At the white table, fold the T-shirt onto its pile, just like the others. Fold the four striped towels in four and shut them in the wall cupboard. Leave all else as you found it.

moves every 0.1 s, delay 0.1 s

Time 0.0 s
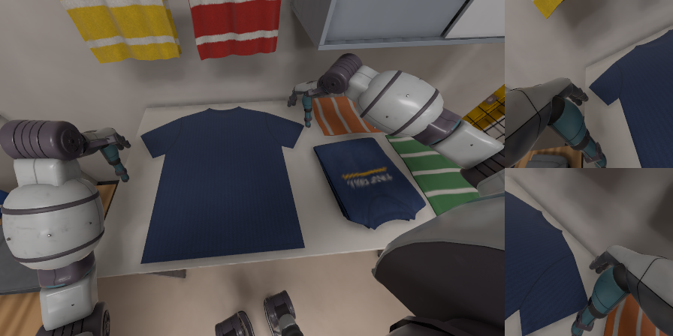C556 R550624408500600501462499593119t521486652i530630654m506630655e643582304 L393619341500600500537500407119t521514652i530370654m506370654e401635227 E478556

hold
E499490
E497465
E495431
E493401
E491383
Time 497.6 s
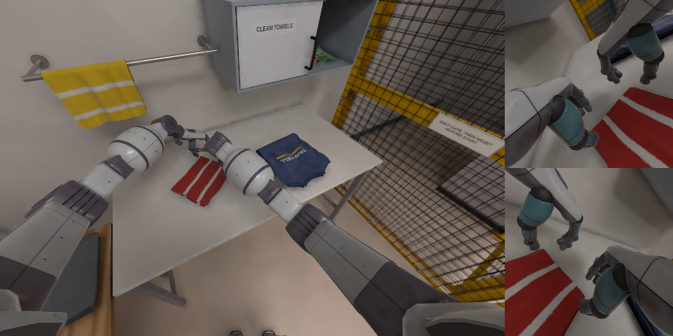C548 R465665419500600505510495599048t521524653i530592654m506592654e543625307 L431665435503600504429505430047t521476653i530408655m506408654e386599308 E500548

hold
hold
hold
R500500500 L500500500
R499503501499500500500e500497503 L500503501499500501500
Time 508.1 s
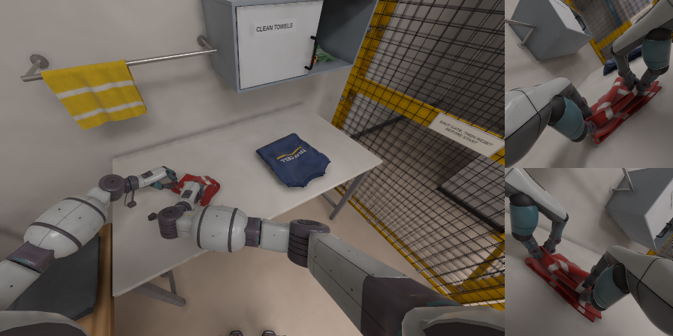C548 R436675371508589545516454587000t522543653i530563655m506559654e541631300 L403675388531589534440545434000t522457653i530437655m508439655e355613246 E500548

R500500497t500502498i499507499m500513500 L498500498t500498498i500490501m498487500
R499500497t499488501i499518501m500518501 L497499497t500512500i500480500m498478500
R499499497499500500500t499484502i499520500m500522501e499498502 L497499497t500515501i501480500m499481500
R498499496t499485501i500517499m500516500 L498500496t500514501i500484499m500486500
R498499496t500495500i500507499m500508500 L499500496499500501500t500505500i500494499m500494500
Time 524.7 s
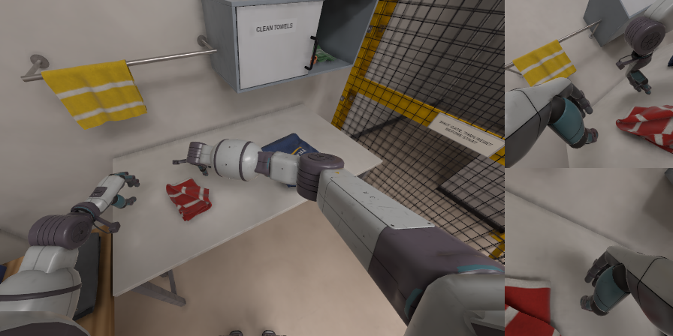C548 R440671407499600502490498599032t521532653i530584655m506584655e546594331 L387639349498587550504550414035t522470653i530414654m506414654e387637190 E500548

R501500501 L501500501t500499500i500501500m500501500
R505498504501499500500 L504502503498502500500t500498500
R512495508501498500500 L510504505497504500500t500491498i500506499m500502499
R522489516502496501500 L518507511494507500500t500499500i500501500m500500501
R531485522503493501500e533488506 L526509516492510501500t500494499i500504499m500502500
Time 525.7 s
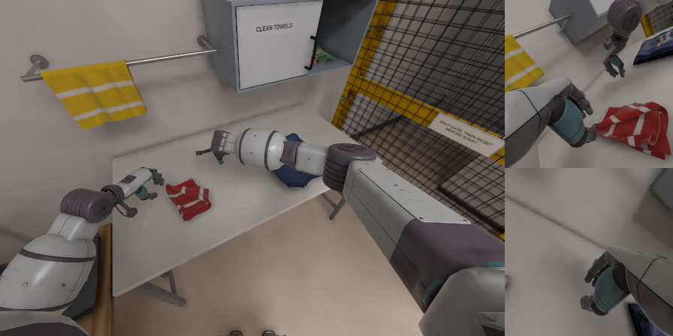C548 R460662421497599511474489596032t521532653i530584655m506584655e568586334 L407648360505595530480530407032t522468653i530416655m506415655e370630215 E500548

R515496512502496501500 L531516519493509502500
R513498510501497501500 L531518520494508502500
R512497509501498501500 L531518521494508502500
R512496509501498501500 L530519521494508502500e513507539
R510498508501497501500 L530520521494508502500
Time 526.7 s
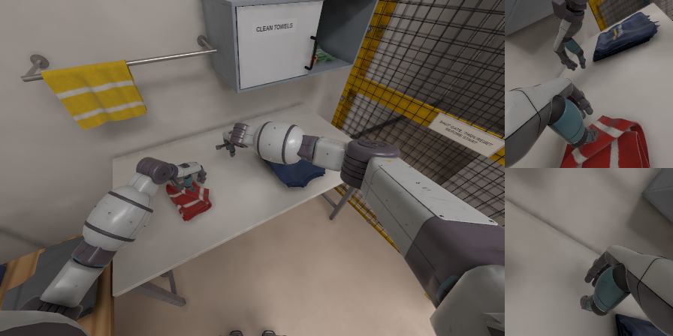C548 R471658430494599515464484592032t521532653i530584655m506584655e577584333 L439669381501600503450503413032t522468653i530416655m506415655e382634256 E500548

L512509510498503501500
L504505504
L501501501500501500500
hold
L500500500
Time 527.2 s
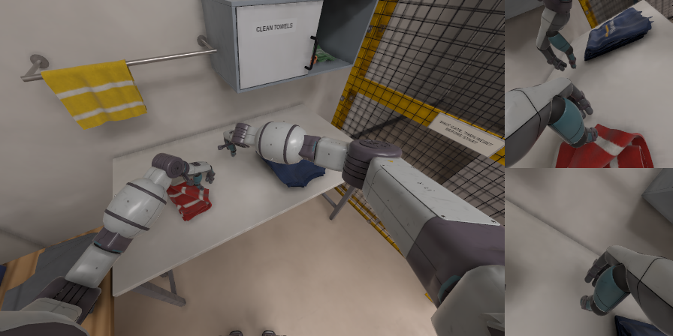C548 R471658430494599516463483591032t521532653i530584655m506584655e577584333 L444673385500600500446500416032t522468653i530416655m506415655e385634261 E500548

hold
hold
R500500500
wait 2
L500501500
L500503500
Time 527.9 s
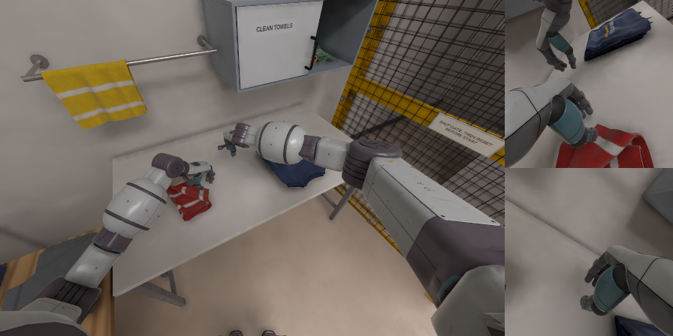C548 R471658430494599516463483591032t521532653i530584655m506584655e577584333 L444673385500600500446500416032t522468653i530416655m506415655e385635261 E500548

L501507499
L502511498
L502512499
L502512501
L502511503
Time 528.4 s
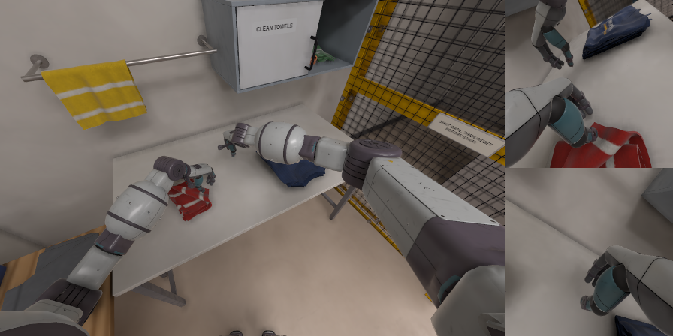C548 R471658430494599516463483591032t521532653i530584655m506584655e577584333 L444677385500600500446500416032t522468653i530416655m506415655e386636260 E500548

L502511503
L502508503
L501505502
L500503501
hold
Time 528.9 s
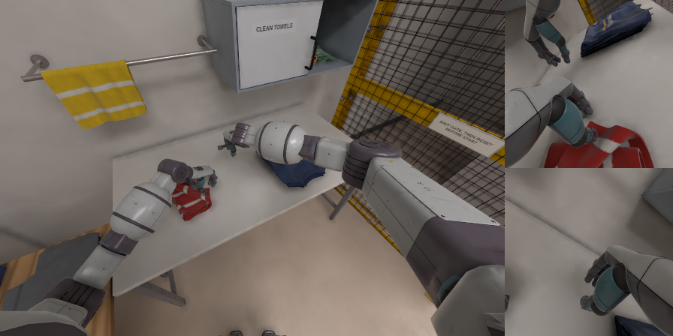C548 R471658431494599516463483591032t521532653i530584655m506584655e577584333 L445681386500600500446500416033t522469653i530416655m506415655e388636261 E500548

Lt499499500
hold
Lt500498500i500502500m500503500
L500502500t500495500i500506500m500506500
hold
Lt500495500i500506500m500506500
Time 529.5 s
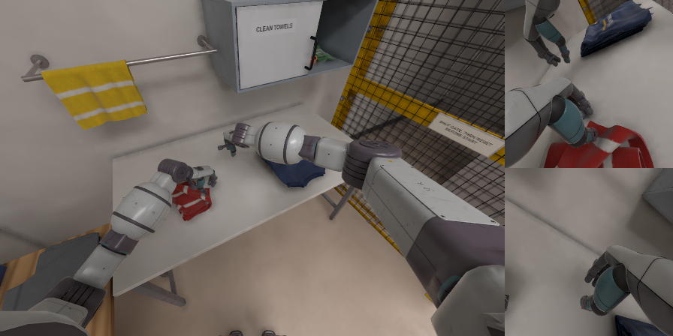C548 R471658430494599516463483591032t521532653i530584655m506584655e577584333 L445681386500600500446499416025t521466653i530421655m506420655e388636261 E500548

Lt500496500i500506500m500506500
Lt500495500i500506500m500506500
Lt500495500i500506500m500506500
Lt500495500i500506500m500506500
Lt500494500i500506500m500506500
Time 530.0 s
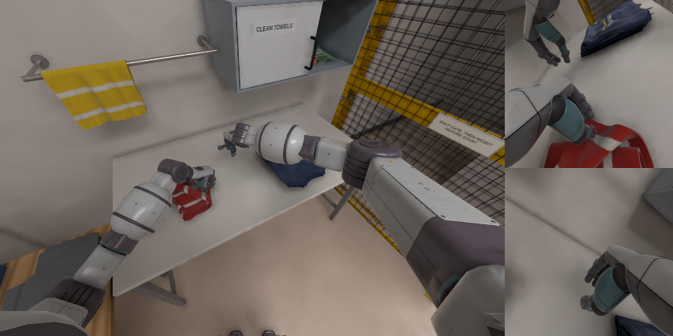C548 R471658430494599516463483591032t521532653i530584655m506584655e577584333 L445681386500600500446499416012t521461653i530429655m506429655e388636261 E500548

Lt500494500i500507500m500506500
Lt500494499i500507499m500506499
Lt500493499i500507498m500506499
Li500504499
Lt501495500
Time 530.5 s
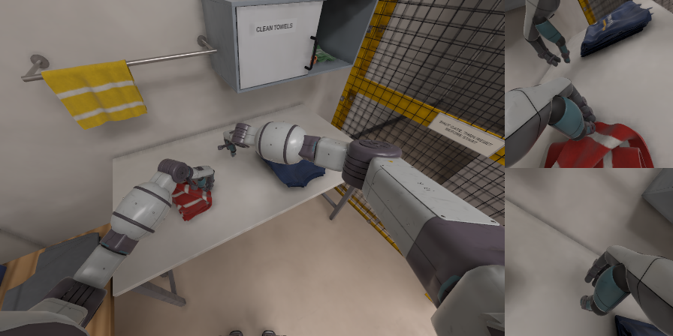C548 R471658430494599516463483591032t521532653i530584655m506584655e577584333 L445681386500600500446500416000t521454653i530438654m506438655e388636261 E500548

Lt501495500
Lt501494500
Lt501493499
Lt501494499
Lt502485495i499510496m500505498
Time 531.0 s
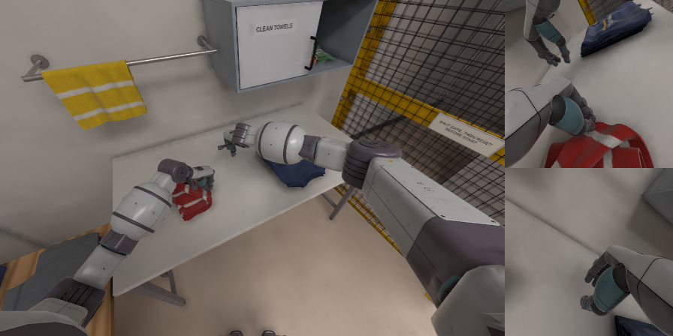C548 R471658430494599516463483591032t521532653i530584655m506584655e577584333 L445681386500600500446500416000t521451654i530437655m506439655e388636261 E500548

Lt503474489i499518492m501509495
Lt505466484i498523489m501511494
L500502499
Li494519491
L499502499t506472487i496521490
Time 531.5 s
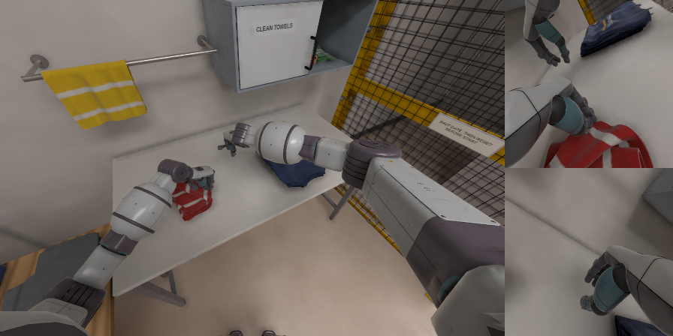C548 R471658430494599516463483591032t521532653i530584655m506584655e577584333 L445681386500600500446500416000t519445652i531439655m505442653e388636260 E500548

Lm502508496
L499502499
hold
L499502499
hold
L499502499
L499502498
hold
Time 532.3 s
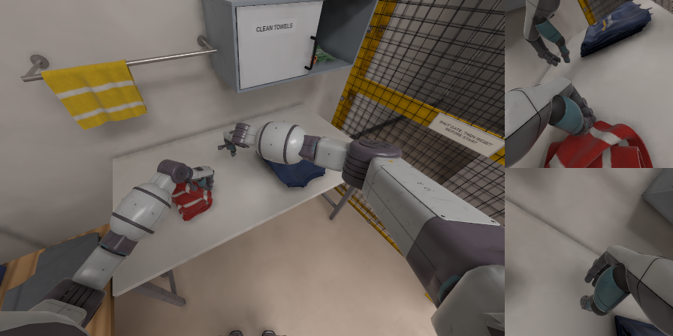C548 R471658430494599516463483591032t521532653i530584655m506584655e577584333 L445681386500600500446500416000t519444652i531439655m504442653e387636260 E500548

hold
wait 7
L499500499500499499500
L499498499501499499500
L499495499502499499500
L499491499503499499500
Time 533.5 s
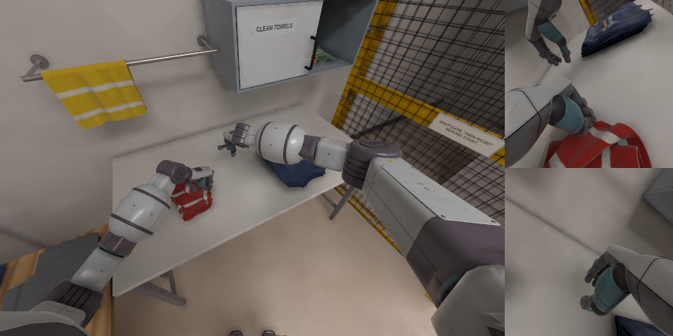C548 R471658430494599516463483591032t521532653i530584655m506584655e577584333 L445681385501600501447501415000t519444652i530439655m504442653e387637258 E500548

L499489498503498498500
L499490498502498498500
L499493498502499499500
L500496499
L500498500
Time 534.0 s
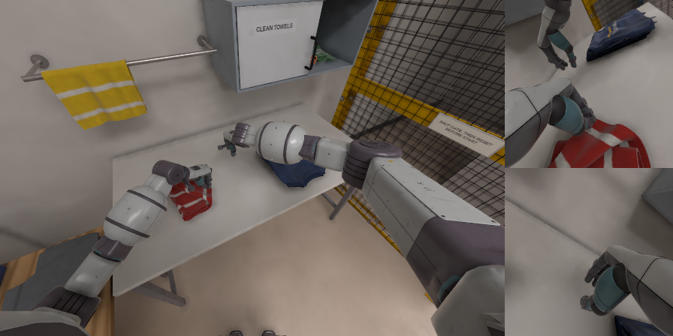C548 R471658430494599516463483591032t521532653i530584655m506584655e577584333 L444676384503600506449506414000t518444652i530439655m504442653e386637256 E500548

L500499501500500499500t503504502i499497500m501494501
hold
Lm501495501
Lt503499499i499504498m501499500
Lt502498498i500506498m500499500
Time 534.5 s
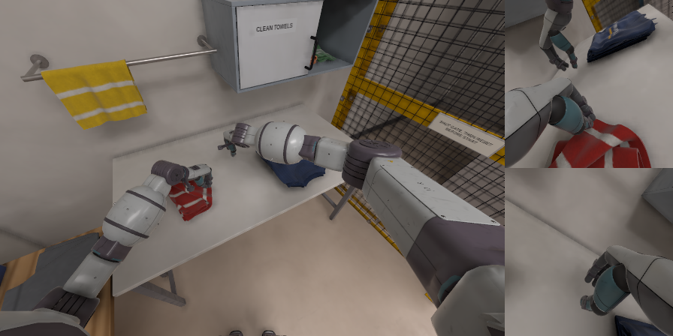C548 R471658430494599516463483591032t521532653i530584655m506584655e577584333 L444676385504600506449507414000t519444652i530434655m505438654e386637256 E500548

Li500505498
hold
Lt501503501i500501500m499497502
L500500500500499500500t501505501i501499501m499495502
L499498501498497501500t500513501i501491501m498487502
L497496503496494502500t501522501i501481501m498481502
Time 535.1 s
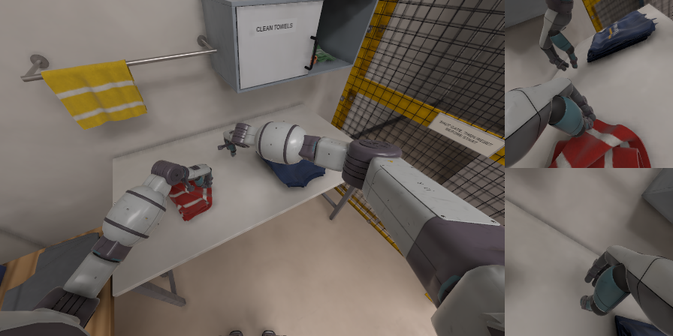C548 R471658430494599516463483591032t521532653i530584655m506584655e577584333 L444676384504600505450507413000t519448652i531434655m504434655e386637256 E500548

L495494507493490503500t500521500i499485499m500481500
L493494508491486503500i499487500m501488500
L493492509490485504500t501506500m502495499
L493492509490485504500t501501501i500496500
L493492509491486504500
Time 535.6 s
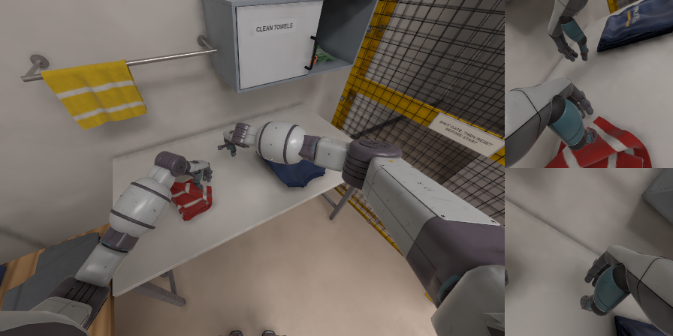C548 R471658430494599516463483591032t521532653i530584655m506584655e577584333 L441672388499600491470491405036t520471652i531414656m505414655e392637266 E500548

L494493507492488503500i499500499
L496495505494491503500
L497497503496495502500t501499500i499501500m501501500
hold
Li500501500
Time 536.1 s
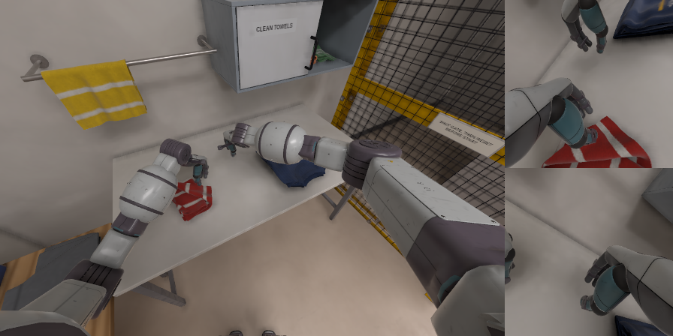C548 R471658430494599516463483591032t521532653i530584655m506584655e577584333 L438669390498598479487479403035t521470653i530414655m506414655e395636272 E500548

hold
hold
L500502500501498500500t500503500i500497500m500497500
L499504500503496500500t500504500i500495500m500496500
L499507498505493500500i500496500
L498510498507491500500
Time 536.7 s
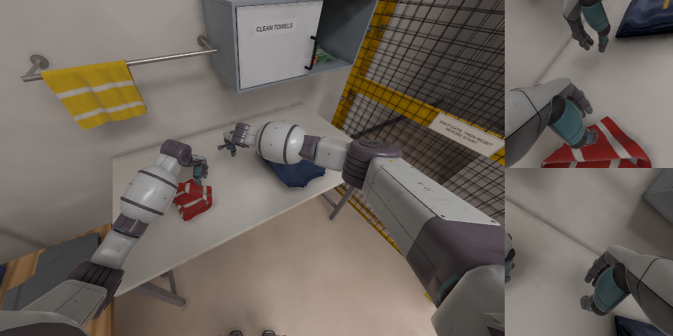C548 R471658430494599516463483591032t521532653i530584655m506584655e577584333 L438670390499598482491482402041t521473653i530411655m506412655e396637269 E500548

L498512497508489500500
L497511498508489500500
L498508498507492501500
L499506499504495501500
L500503499502498500500
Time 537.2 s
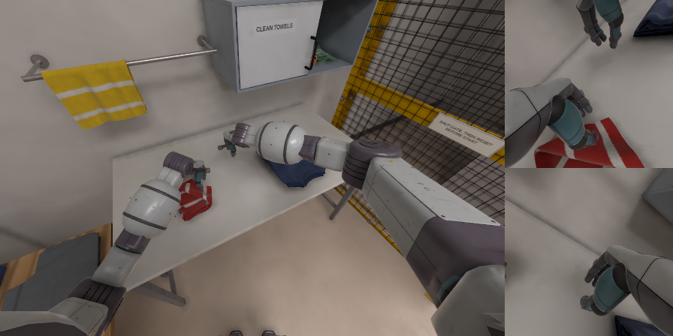C548 R471658430494599516463483591032t521532653i530584655m506584655e577584333 L437675390501600495509495401043t521474653i530410655m506411655e399642261 E500548

hold
hold
L500502501
L500504501
L500506500
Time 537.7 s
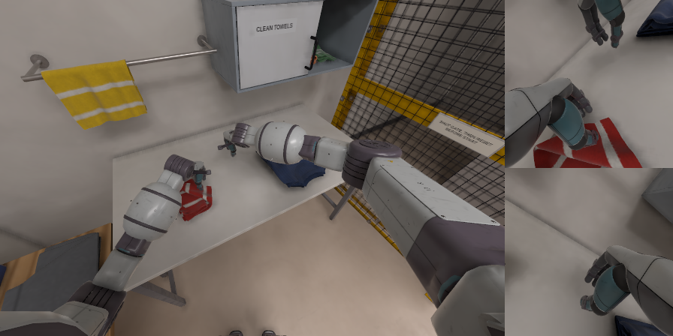C548 R471658430494599516463483591032t521532653i530584655m506584655e577584333 L437677390501600496509496401043t521474653i530410655m506411655e399643260 E500548

L500509499
L500510500
L500509500
L500507500
L500506500
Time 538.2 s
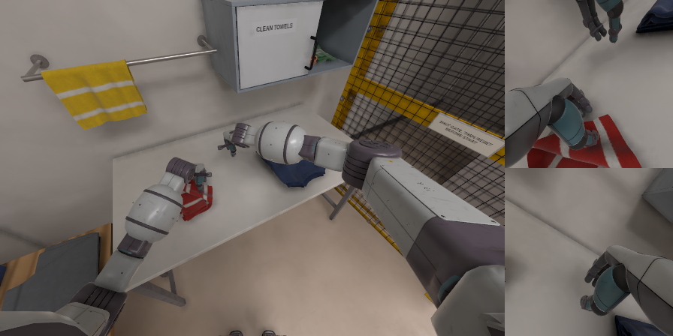C548 R471658430494599516463483591032t521532653i530584655m506584655e577584333 L437681390501600496509495401043t521474653i530410655m506411655e400643259 E500548

hold
Lt501499501
Lt502499501
hold
Lt502497500i500502500m500502500
L500505499t501494500i500506500m500505500
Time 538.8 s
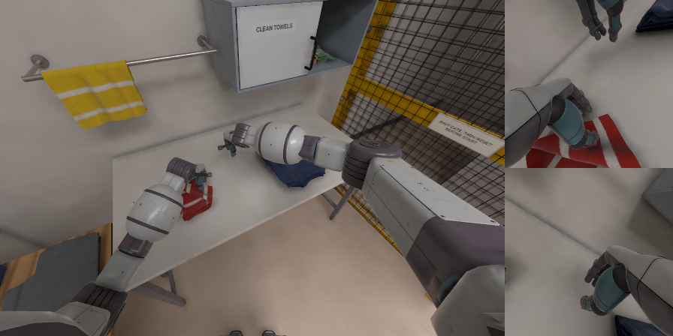C547 R471659430494599516463483591032t521532653i530584655m506584655e577584333 L437681390501600495509495401042t520474654i530411655m506411655e400643260 E500548

L500505498t501494500m500505500
Lt501494500i500506500m500505500
L499504499t501499500i500506500m500505500
L499504499i500506500m500505500
L500505499i500506500m500505500
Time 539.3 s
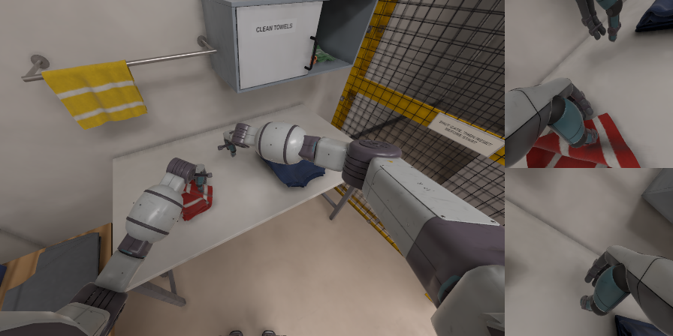C547 R471658430494599516463483591032t521532653i530584655m506584655e577584334 L437681389501600495509495401031t520471654i530420655m506419655e399643259 E500548

L500504498i500506500m500505500
Li500506500m500505500
L500504498i500506500m500505500
L500504498i500506500m500506500
L500504497i500506500m500506500
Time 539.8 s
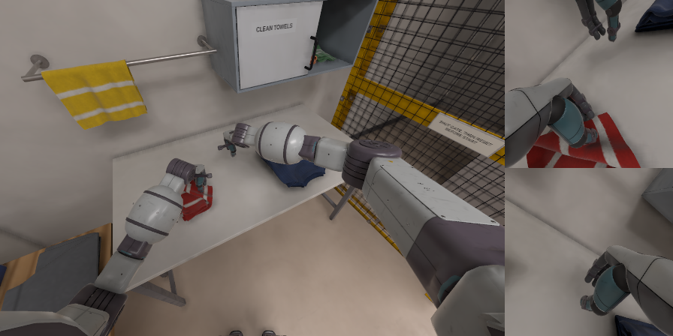C548 R471658430494599516463483591032t521532653i530584655m506584655e577584333 L437681389501600495509495401021t520469653i530429655m506427655e399643258 E500548

Lt501502500i500507500m500506500
L500504497i500507499m500506499
Li500507498m500506499
Li500504499m500505500
Lm500505500
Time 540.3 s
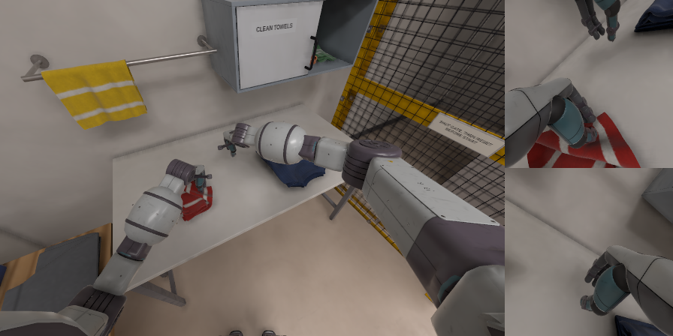C548 R471658430494599516463483591032t521532653i530584655m506584655e577584333 L437681388501600495509495401010t520468653i530439654m506436654e399644258 E500548

Lt502487498i499507497m500503498
Lt503474494i499515494m500506496
Lt504465489i499519491m501509495
Lt503472490
Lt503473490m501510495
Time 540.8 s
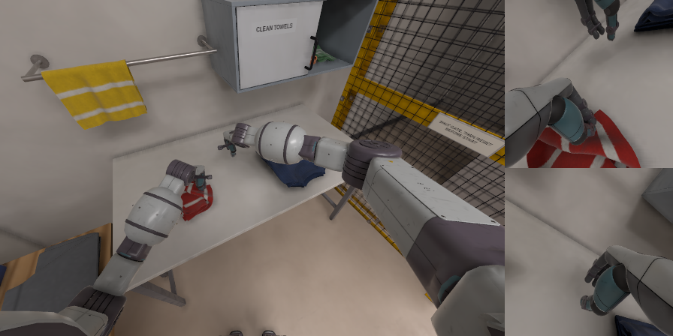C548 R471658430494599516463483591032t521532653i530584655m506584655e577584333 L437681388501600495509495401000t521457651i529446652m507440653e399644257 E500548

hold
Lt504472489m500511495
hold
hold
L499501499
L499498498501500500500t503471489
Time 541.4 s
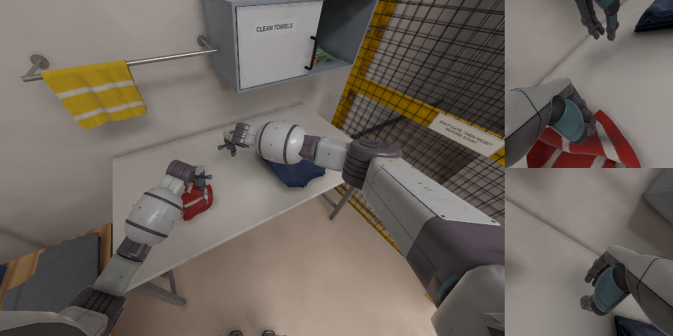C548 R471658430494599516463483591032t521532653i530584655m506584655e577584333 L437681388501600496509496401000t522458652i529445652m509440654e399644257 E500548

L500494498503501501500
L500490498504501501500
L500488498504502500500m498510494
L499490498503502500500
L499493498502501500500
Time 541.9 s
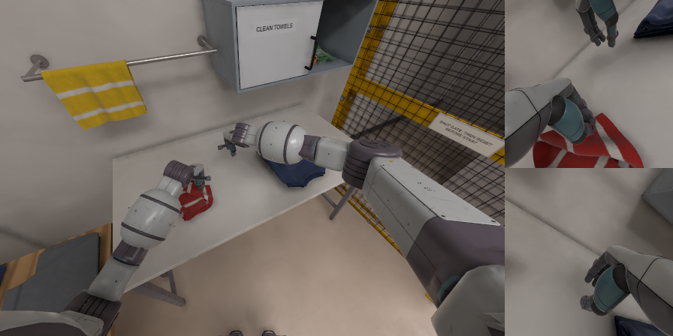C548 R471658431494599516463483591032t521532653i530584655m506584655e577584333 L437676387500600502507502400000t521457652i529445652m507440654e397643254 E500548

L500495499502501500500
hold
L500500500500500500500
hold
L500500500
hold
L499497498501501500500
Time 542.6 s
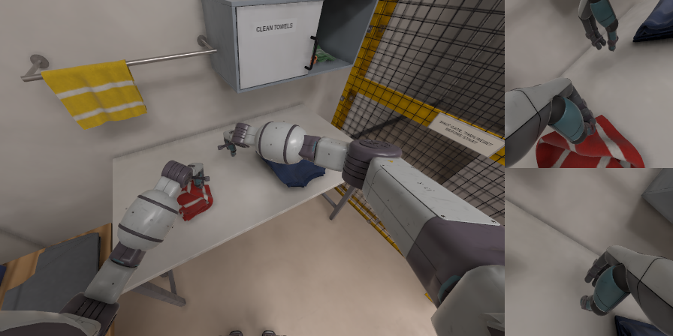C548 R471658430494599516463483591032t521532653i530584655m506584655e577584333 L437675387500600504506503400000t521457652i529445652m507440654e396643254 E500548

L498494497503502500500
L496490495505504500500
L494487492506505500500
L493486490507506500500
L492487489508507499500
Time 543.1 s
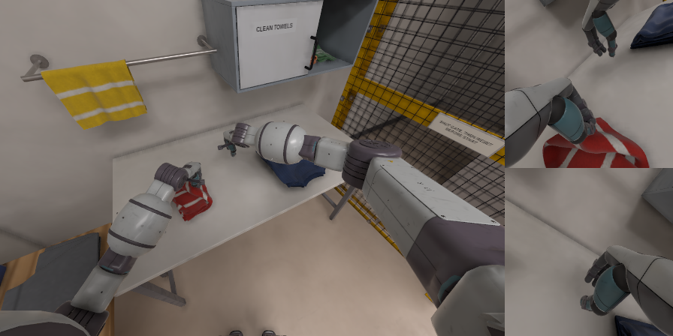C548 R471658430494599516463483591032t521532653i530584655m506584655e577584333 L434668383500599514497514401000t521457652i529445652m507440654e390642247 E500548

L491489488509507499500
L491490487509506499500
L491492485509506499500
L490494484509506498500
L490495482509506498500
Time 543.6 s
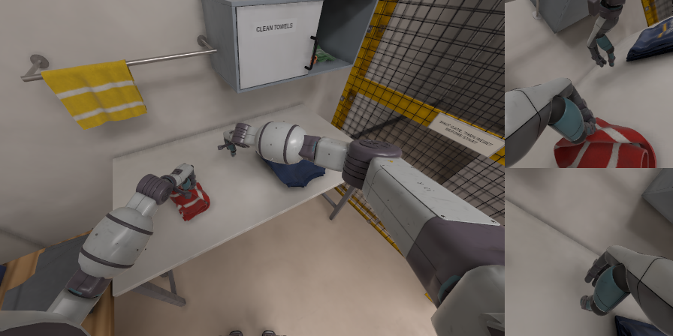C548 R471658430494599516463483591032t521532653i530584655m506584655e577584333 L430663377504596529487529405000t521457652i529445652m507440654e379637232 E500548

L490496482509506499500
L491497482509506498500
L491500482509506498500
L491502482508505498500
L491503482508504498500
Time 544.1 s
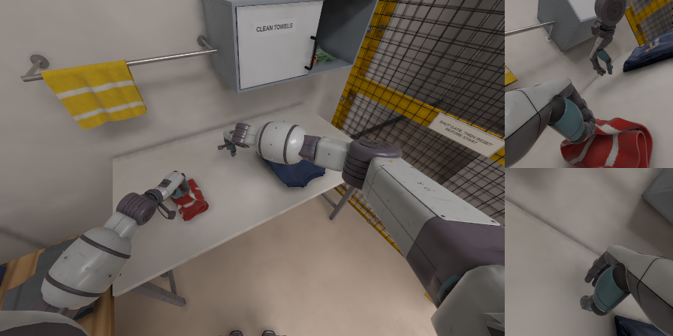C548 R471658430494599516463483591032t521532653i530584655m506584655e577584333 L425662368511589544479545413000t522456652i529444652m507440654e370630216 E500548

L491505483508504498500
L491506484508504497500
L494505488506503498500
L496504493503502499500
L498503497
